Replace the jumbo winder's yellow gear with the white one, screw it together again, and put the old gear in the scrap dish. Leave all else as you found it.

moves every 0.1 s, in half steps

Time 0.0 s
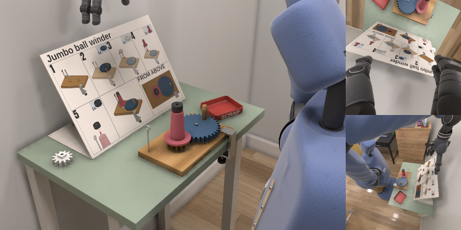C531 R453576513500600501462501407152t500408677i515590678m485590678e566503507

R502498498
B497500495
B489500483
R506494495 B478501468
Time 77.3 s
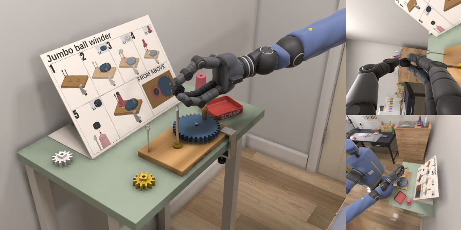C531 R501615470413505450504600502016t500480676i515519677m485519678e673580554

R498496498419506454500
R500494498419504456500e506506501
R500496500419504456500
R500494498417504454500e506510501
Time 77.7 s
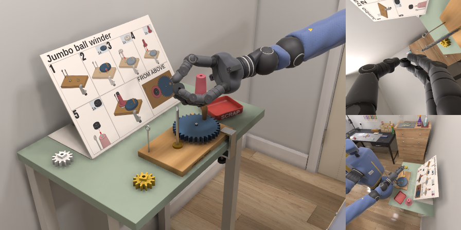C531 R501614470413504451535576445016t500480676i515519677m485519678e673581554

R498496498417504454500
R498498498419504458500e504512504
R500510500428502465500
R500524498441500476500
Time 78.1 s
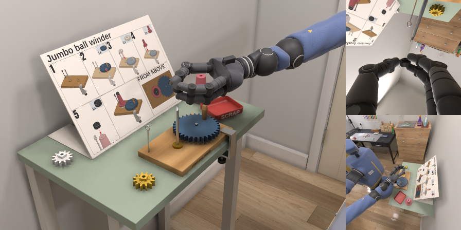C531 R501615470412503452548518414016t500480676i515519677m485519678e673584555

R500540500463500492500e486550522
R500546500481500506500e480556524
R500534498e490552519
R500516498496500504500e499542512
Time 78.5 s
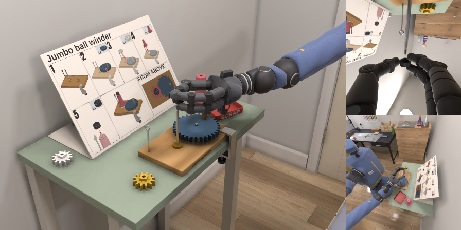C531 R500624471413495452548500412016t500480676i515519677m485519678e669594560

Re505524506
R500498496
hold
hold
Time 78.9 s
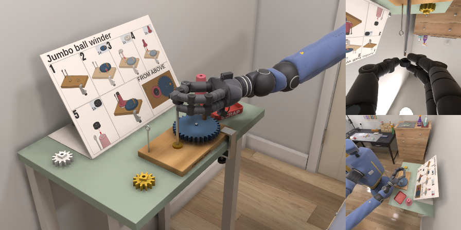C531 R501624470413493452548500412016t500480676i515519677m485519678e668596560

hold
R500502498e508514503
R500504500e508522503
R500506500e509530505
R500506498e509530505
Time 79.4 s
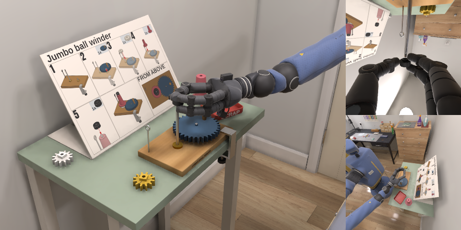C531 R500625471413493452548500412016t500480676i515519677m485519678e669599561

R500508496e504520504
R500506496e502512502
R500504496e504508502
R500506498e506506501
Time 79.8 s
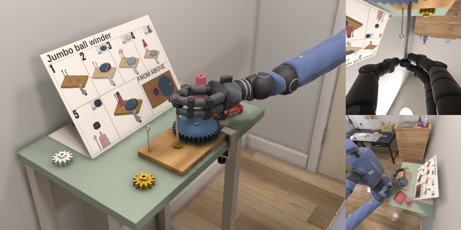C531 R500627471413493452548500412016t500480676i515519678m485519678e669602562

R500498498
hold
hold
hold
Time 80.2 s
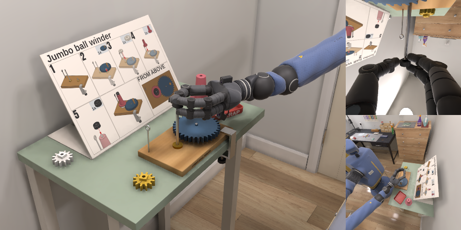C531 R500627471413493452548500412016t500480676i515519678m485518678e669602562

hold
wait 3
R500500496
R498502496
R500504498
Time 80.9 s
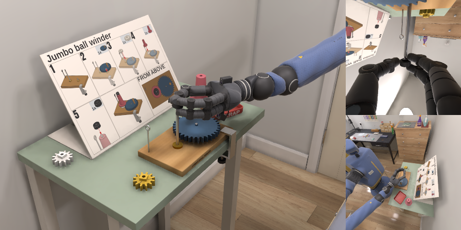C531 R500627471413493452548500412016t500480676i515519678m485518678e668602562

R500502498
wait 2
Rt500503499i500499500m500498499
Rt500501500m500499500
Rt500499500i500501500m500501500
